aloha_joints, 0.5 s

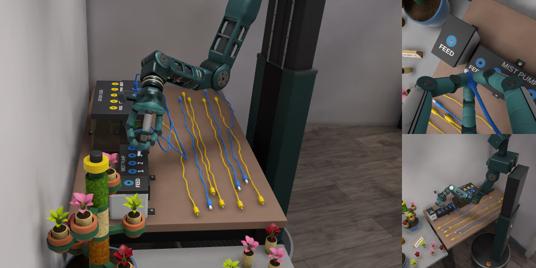R joints -16 19 96 44 -68 124, 552 239 942, 30 30 -91, -30 -87 -39, 7, tips 0 -10 150, 13 8 151, -9 5 150. Torso joints 722. Base. Camera 954 1228 1529, -46 -77 -45, -88 47 8
[-0.274, 0.334, 1.671, 0.774, -1.188, 2.163, 0.05, 0.000, -0.010, 0.150, 0.013, 0.008, 0.151, -0.009, 0.005, 0.150, 0.722, 0.000, 0.000, 0.000]

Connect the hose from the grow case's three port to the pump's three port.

[-0.233, 0.416, 1.623, 0.520, -1.403, 2.467, 0.14, 0.000, 0.012, 0.135, -0.018, -0.011, 0.125, 0.020, -0.012, 0.125, 0.722, 0.000, 0.000, 0.000]
